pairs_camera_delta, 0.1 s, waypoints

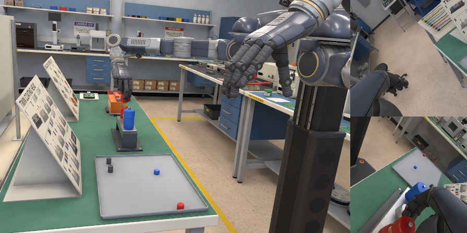R -214 -89 1350, -8 96 26, 44 26 -86, 29, tips 15 24 124, 23 68 126, 7 68 125, -10 43 56, -22 42 51. L 147 -47 559, -8 96 26, 96 0 28, 96, tips 15 12 123, 21 -106 124, 4 -106 125, -13 -107 122, -28 -104 102. Base. Camera 1314, 8 -96 -26

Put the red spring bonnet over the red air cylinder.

R: position x=+0 y=+12 z=+4 grip=-15 thumb thumb_x=+2 thumb_y=+14 thumb_z=-3 index index_x=+0 index_y=-6 index_z=-2 middle middle_x=+0 middle_y=-7 middle_z=-2 ring ring_x=+0 ring_y=+0 ring_z=+0 little little_x=+0 little_y=+0 little_z=+0 | L: position x=+0 y=+0 z=+0 rotation rx=-0.3 ry=+0.1 rz=+0.2 | base forward=+1 left=-1 turn_left=+0.0
